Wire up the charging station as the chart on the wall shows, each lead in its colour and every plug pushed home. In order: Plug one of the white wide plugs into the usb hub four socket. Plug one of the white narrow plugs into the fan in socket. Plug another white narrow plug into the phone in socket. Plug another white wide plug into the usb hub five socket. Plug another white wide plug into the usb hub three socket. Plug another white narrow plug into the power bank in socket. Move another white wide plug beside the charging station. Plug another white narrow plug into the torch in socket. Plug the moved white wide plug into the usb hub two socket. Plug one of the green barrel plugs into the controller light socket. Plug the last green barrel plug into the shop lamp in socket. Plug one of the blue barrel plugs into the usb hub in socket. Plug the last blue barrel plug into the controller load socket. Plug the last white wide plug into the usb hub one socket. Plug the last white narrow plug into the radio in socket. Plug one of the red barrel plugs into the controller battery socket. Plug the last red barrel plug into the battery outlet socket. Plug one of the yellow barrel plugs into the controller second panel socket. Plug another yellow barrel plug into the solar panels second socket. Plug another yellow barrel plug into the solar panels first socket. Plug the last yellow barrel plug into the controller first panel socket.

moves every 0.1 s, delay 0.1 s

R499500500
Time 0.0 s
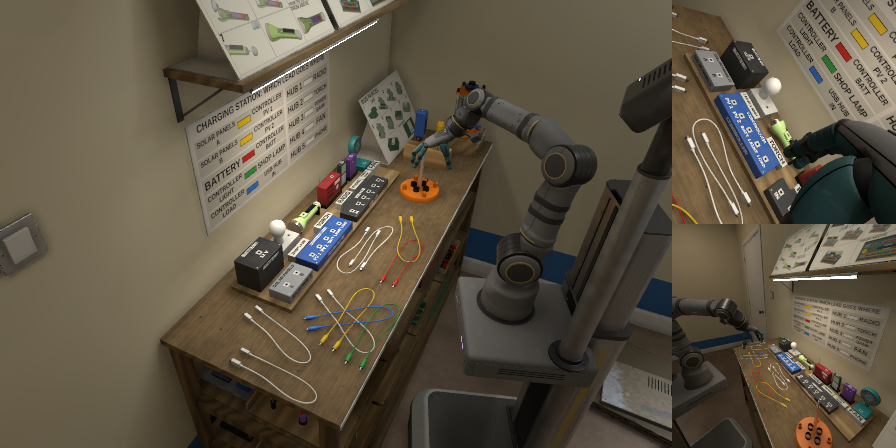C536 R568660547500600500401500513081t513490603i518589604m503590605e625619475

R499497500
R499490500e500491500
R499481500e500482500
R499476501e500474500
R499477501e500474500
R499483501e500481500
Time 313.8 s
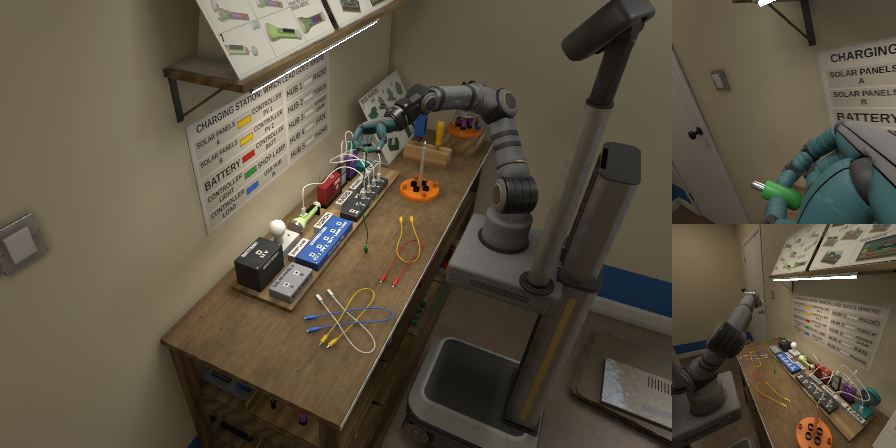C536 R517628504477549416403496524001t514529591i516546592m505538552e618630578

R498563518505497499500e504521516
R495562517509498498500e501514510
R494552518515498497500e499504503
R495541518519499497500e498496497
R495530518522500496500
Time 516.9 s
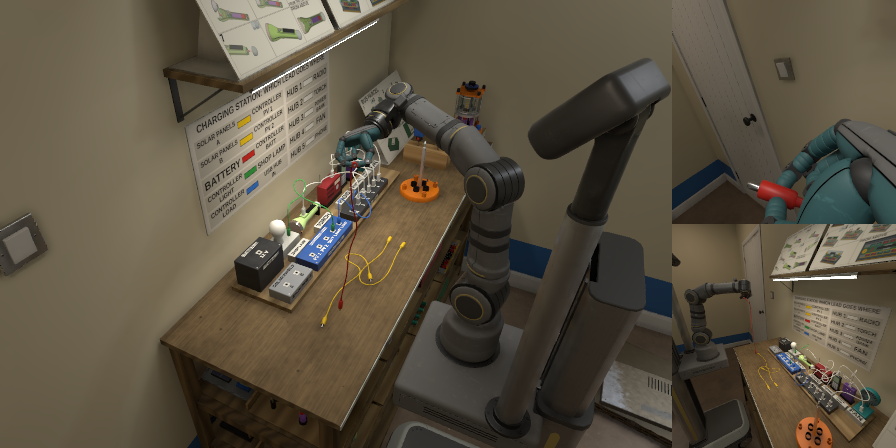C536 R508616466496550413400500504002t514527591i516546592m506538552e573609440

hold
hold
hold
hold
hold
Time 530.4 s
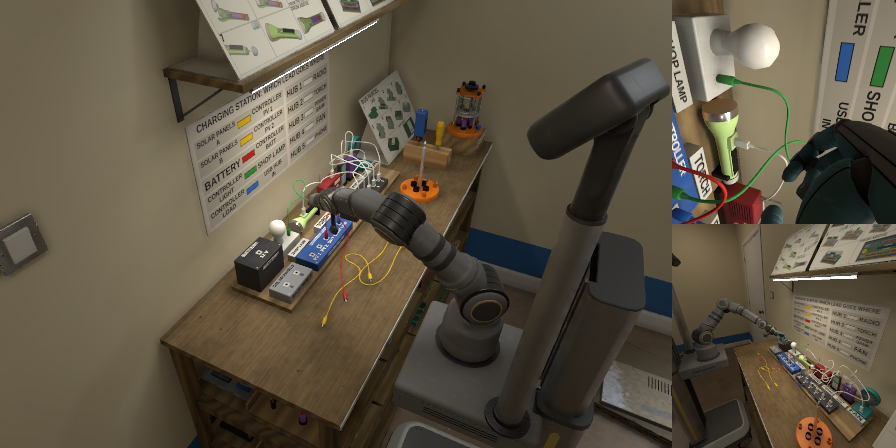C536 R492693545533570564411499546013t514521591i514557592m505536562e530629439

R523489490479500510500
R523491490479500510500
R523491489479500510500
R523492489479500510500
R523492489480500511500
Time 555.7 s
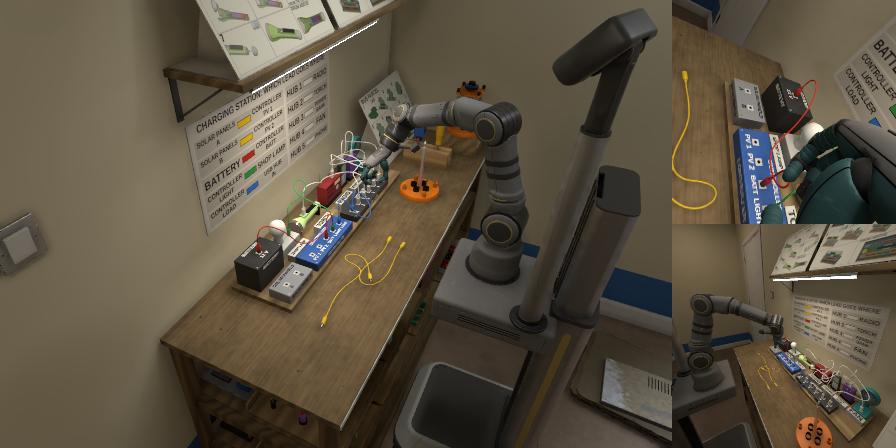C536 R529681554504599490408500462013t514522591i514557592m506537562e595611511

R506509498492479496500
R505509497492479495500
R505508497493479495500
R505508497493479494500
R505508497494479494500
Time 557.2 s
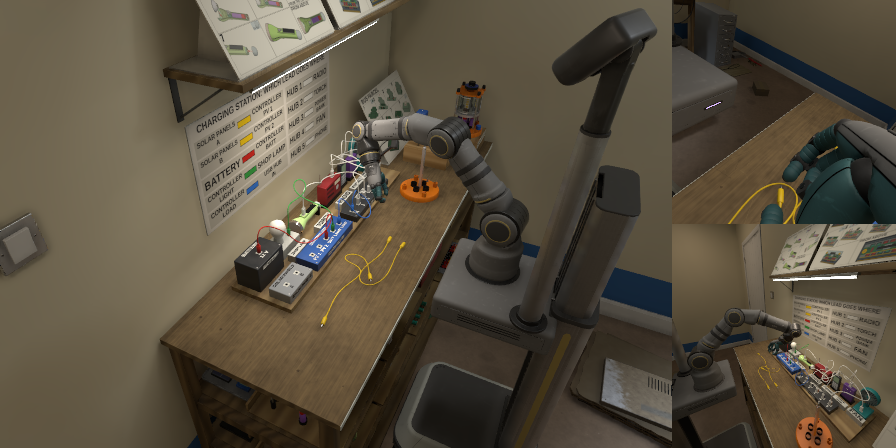C536 R537691550544589489475500403013t514522591i514557592m506537562e572628527

R505510496499479491500
R506510496500479491500
R506511496500479491500
R506512496501479492500
R506511497501479492500
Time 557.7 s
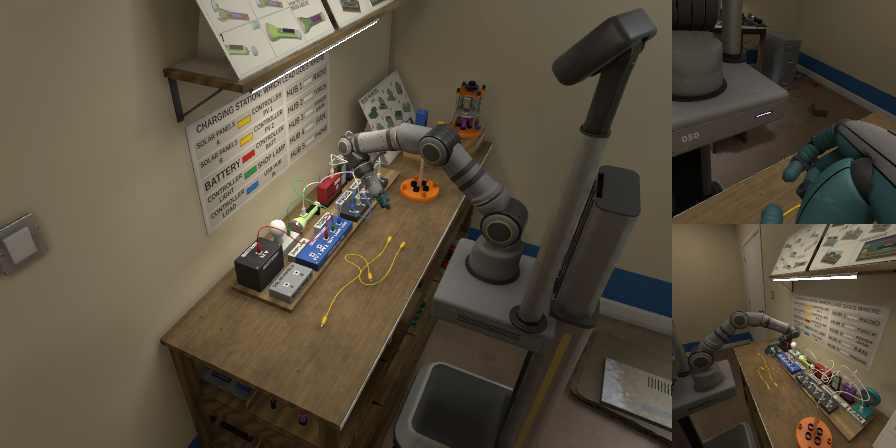C536 R540696549556582503506500400013t514522591i514557592m506537562e566633526

R507511497501479492500e488506487
R507511496502479492500
R506511496503479492500
R506511496503479492500
R506512497504478492500
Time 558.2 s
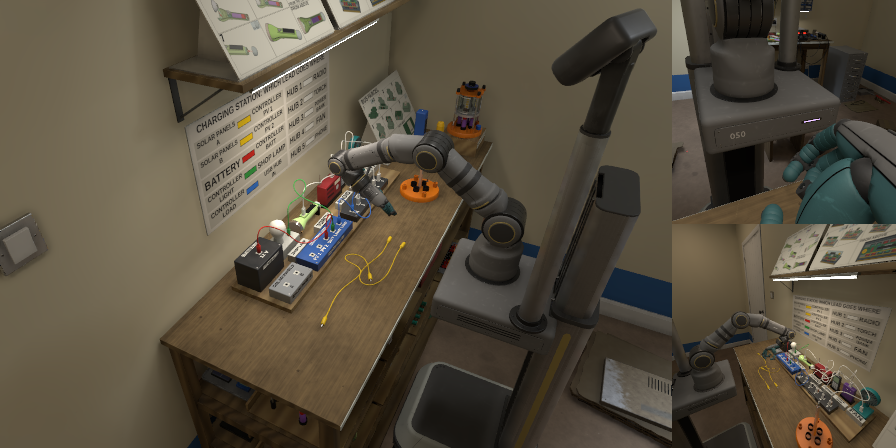C536 R543700548562575524535500407013t514522591i514557592m506537562e562635521

R507512497504478493500
R507511496504479493500
R507511496505479493500
R506511496505479494500
R506511497506479494500
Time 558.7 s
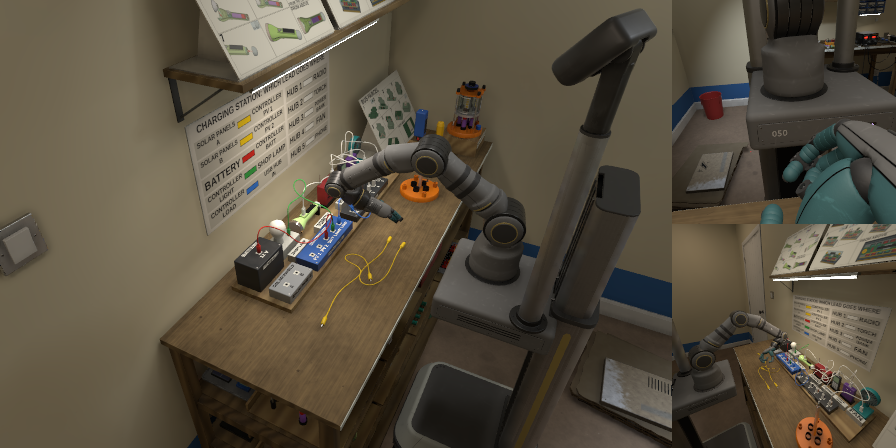C536 R546705547558566547562500422013t514522591i514557592m506537562e559635515

R507512497506479495500
R507515497506479495500
R507525497506480495500
R506536497506482496500
R504544498504488497500
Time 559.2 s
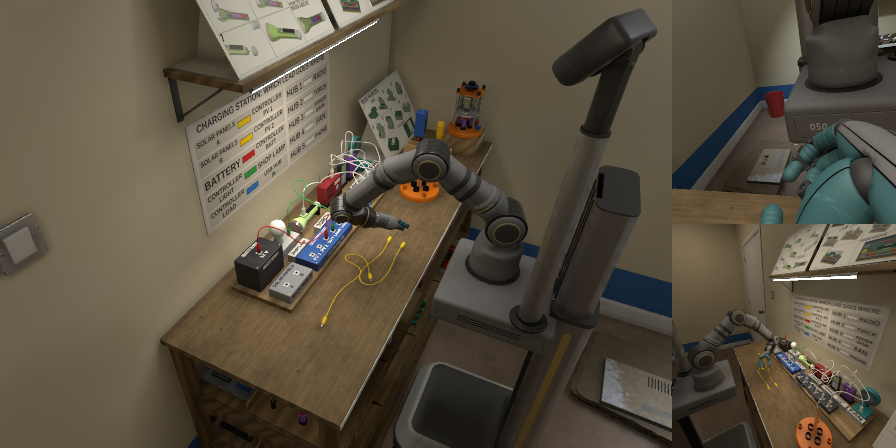C536 R548712546546557568583500444013t514522591i514557592m506537562e558634508

R502545499
R501539500
R500530501500499501500
R501518501
hold
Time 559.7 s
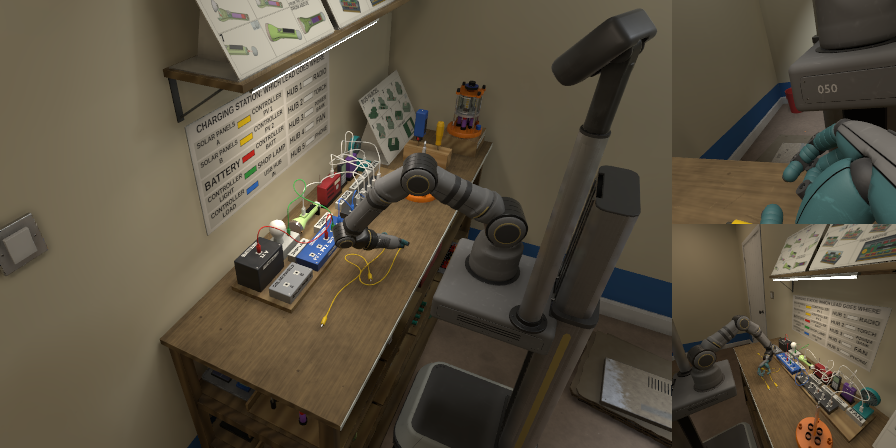C536 R549728546541554573587500451013t514522591i514557592m506537562e552644507

hold
hold
hold
R505505508500502500500t500501500i500499500
R510512517500503500500t501505498i501495498m500500499
R516520527500504500500t500501499i500499499m499500500e495514512
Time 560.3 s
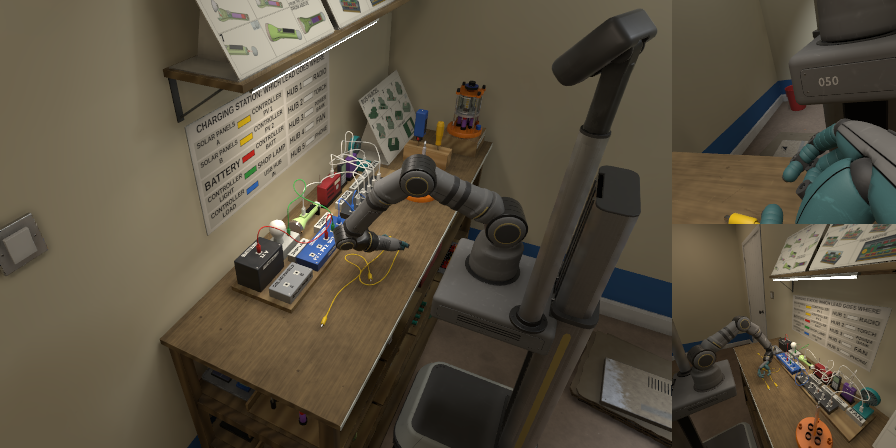C536 R549730547542554573587500450012t514522591i514557591m506537562e551645508

R519525531500504500500t501505498i501495498m500500499
R516527526500504500500t500499501i500500501m500500501
R512526518t500502500i500497500m500500499
R505521509t500498501i500501501m500500501
R503514503i500501501
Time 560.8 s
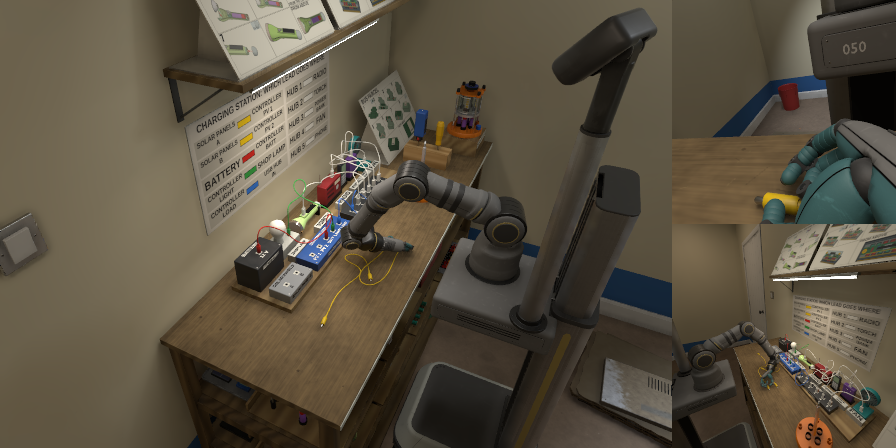C536 R556741557546554571584500446007t515525590i515553591m505536562e549653514

R500508501
hold
Rm499501503
Rm499501504
hold
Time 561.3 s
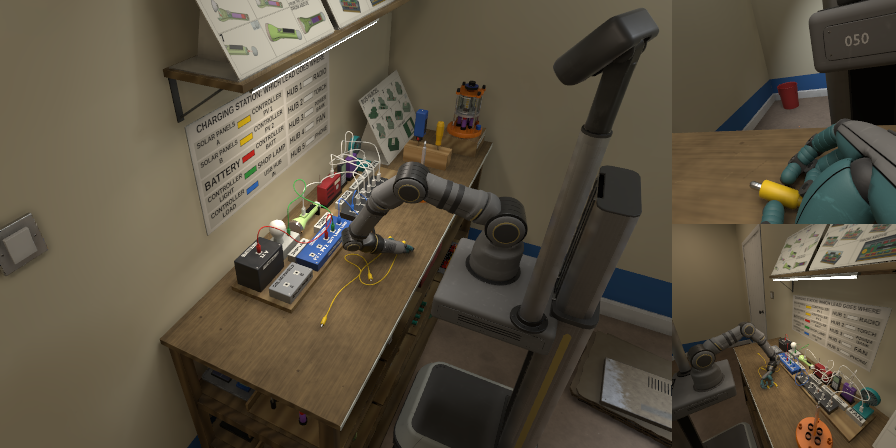C536 R556742557545555570584500446009t515524590i515555592m505537558e549654514

hold
Rt500505500i500495500m500500505
hold
Ri501495500
Rt500498500i501495500
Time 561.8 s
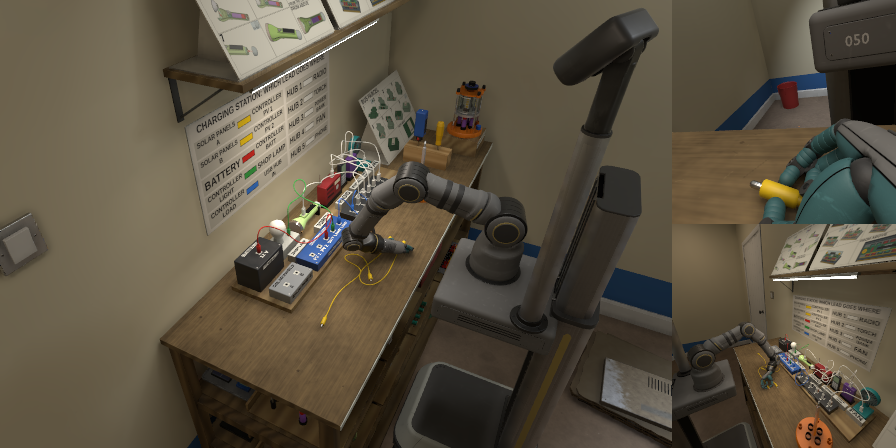C536 R556742557545555570584500446005t515527591i515551592m505537558e549654514

Rt500497500i501495500
Ri500495500
Rt500503499i500497498m500500504
Rt501509497i501493495m500500502
Rt501513494i502489492m500500499
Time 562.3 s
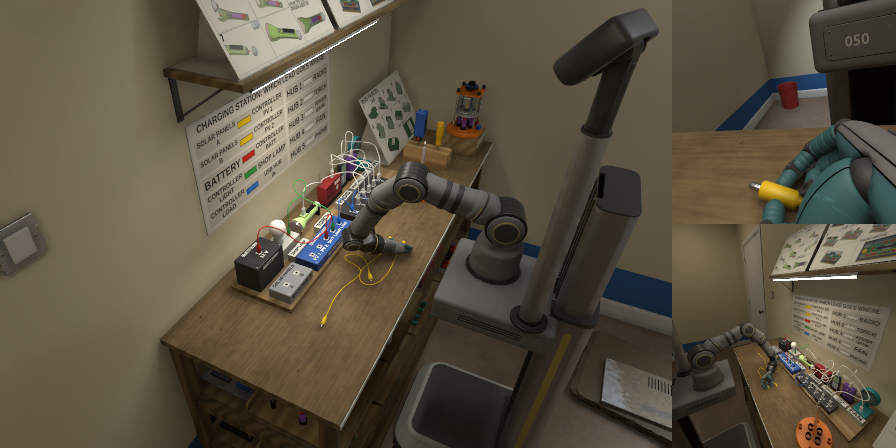C536 R556742557545555570584500446004t515526590i515547592m505537558e549654514

Rt501513494i502488493m500500498
Rm500500498
Rm500500498
Rm500500498
Rt502513493i501488492
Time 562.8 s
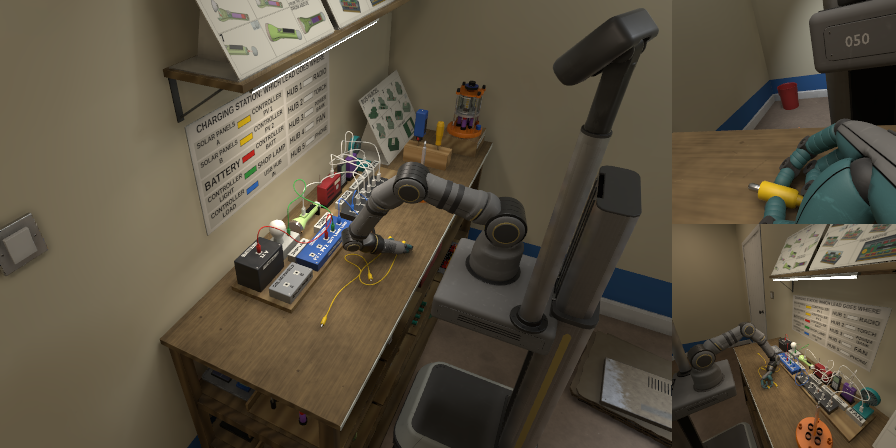C536 R556742557545555570584500446003t515527590i517546592m505538555e549654515

R500503503
R500501503
R499495503
R499487502
R500476501
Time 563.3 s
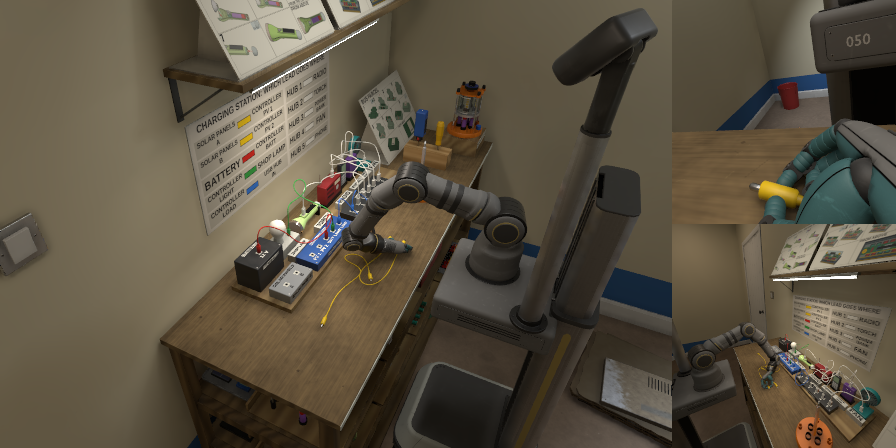C536 R556742557545555570584500446002t515528590i516546592m505538554e549654515

R500467500t501509496i502491495m500500499
R500465500t500506498i501494497
R500468500
R500478500
R501488501
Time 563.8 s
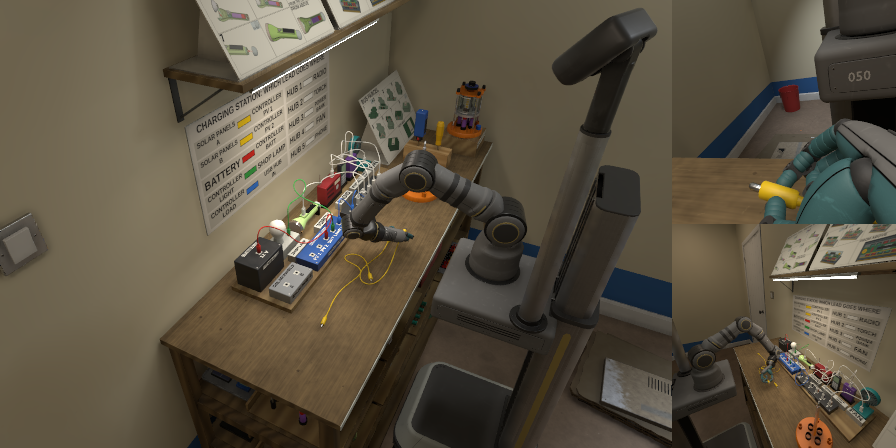C536 R556729557545555571584500446002t514527591i515546592m505538553e552645513

R501495501
hold
hold
hold
R499498499500504500500t501508497i501492496
R498496497499509500500t502511494i503489493
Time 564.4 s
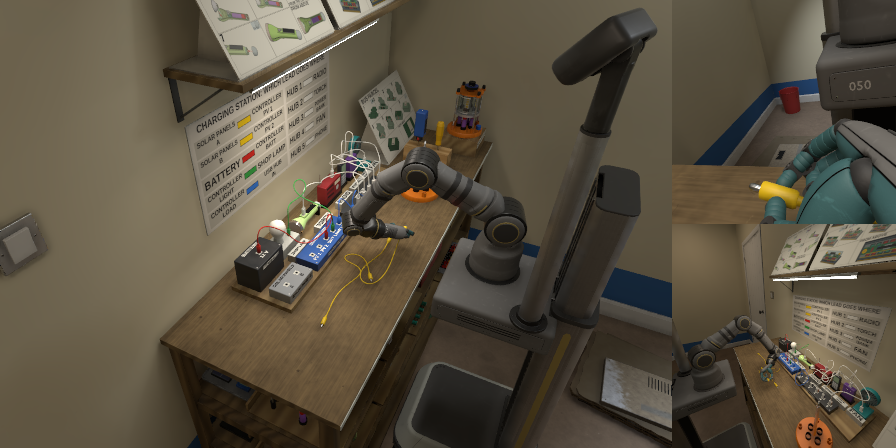C536 R556727557545554571584500446002t514527591i515546592m505538553e553643513

R497493494499514500500t502512494i503488493
R496491492499518501500t502513494
R496490491499520501500
R496489491499521501500
R497489492499522501500
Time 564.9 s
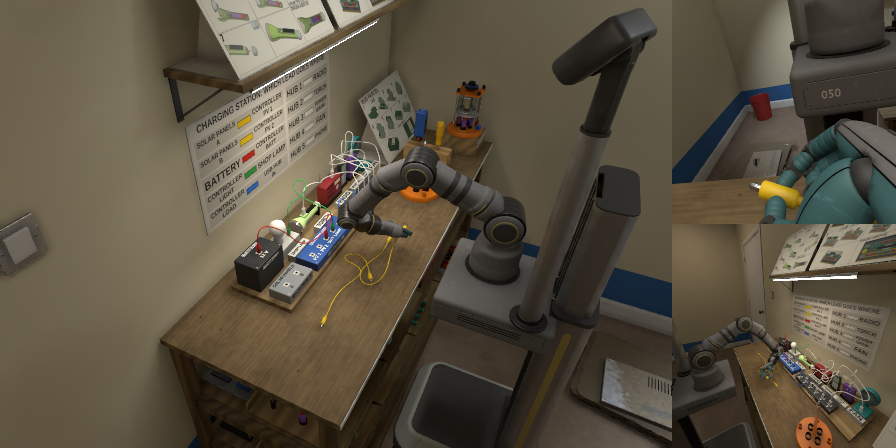C536 R555724554557555560572500431002t515528590i515546592m505538553e554644516

R497489491499522501500
R497489491499522501500
R496489491499521501500
R496489492499521501500e502502508
R497489492499521501500
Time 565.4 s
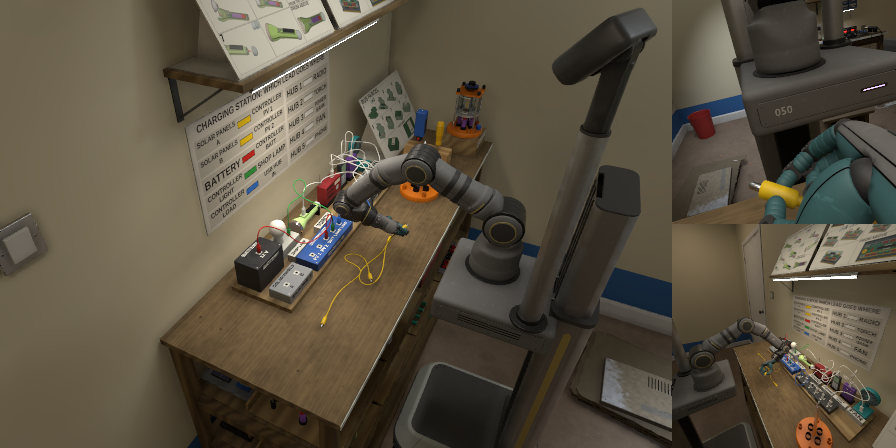C536 R554720550572557539547500412002t515528591i515546592m505538553e555644521

R497489492500522501500
R497489491500522501500
R496489491500522501500
R496488491499521501500
R496485490499521501500
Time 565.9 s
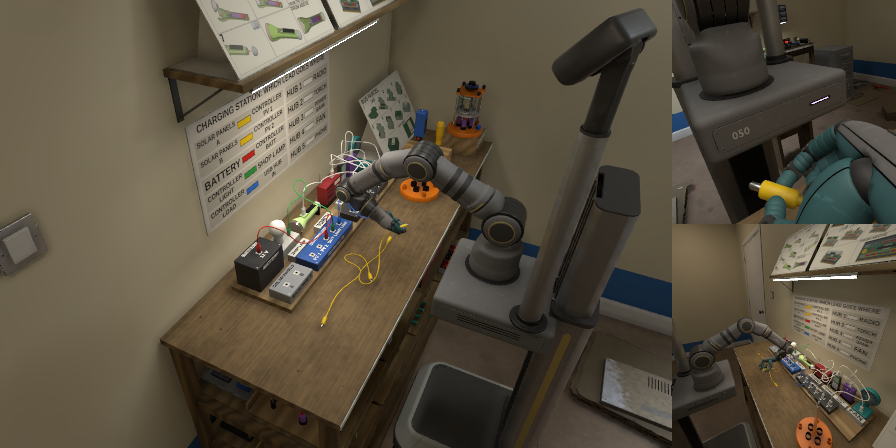C536 R553715545580558515518501402002t515528591i515546592m505538553e557643524

R495482489500522501500
R494479487500522501500
R493476486500522501500
R492474484500521501500
R492471483500521501500
